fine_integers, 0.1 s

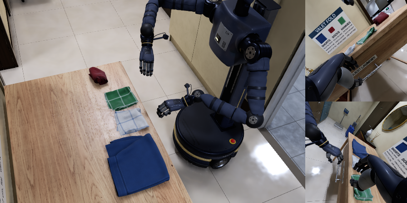R 540 -19 953, 7 20 -98, 33 92 21, 30, tips 15 24 124, 21 69 126, 4 70 125, -12 69 121, -28 72 109. L 510 139 766, 46 -8 -89, -87 15 -46, 36, tips 15 -21 125, 21 -72 125, 4 -72 125, -12 -73 121, -28 -75 109. Base. Camera 1052 1075 2046, -30 -60 -74, -92 38 6
53966,-1914,95312,5314,30452,3194,3024,1519,2421,12401,2103,6932,12553,387,6958,12519,-1221,6931,12122,-2789,7186,10920,51026,13880,76579,-17964,21285,-5202,3621,1487,-2111,12476,2117,-7250,12542,403,-7216,12515,-1245,-7310,12133,-2765,-7489,10916,0,0,0

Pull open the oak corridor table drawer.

53982,-1931,95354,5298,30478,3185,3008,1515,2421,12402,2099,6915,12549,384,6943,12513,-1218,6936,12119,-2781,7193,10918,53362,13256,73076,-18452,19857,-5601,3572,1501,-2110,12473,2114,-7253,12540,405,-7219,12512,-1243,-7313,12130,-2760,-7504,10916,-10,1,3
